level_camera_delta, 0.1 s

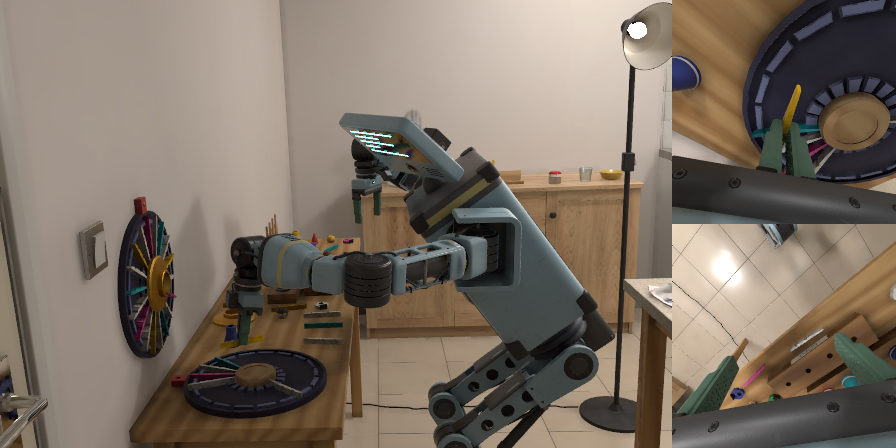R 79 464 2104, 1 100 0, -52 0 -85, 110. L -246 607 1495, -16 98 -6, 40 1 -92, 6. Base. Camera 678, -1 23 97, 100 5 0

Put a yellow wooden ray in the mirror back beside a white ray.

R500500500 L485502449500489500494 B500500500
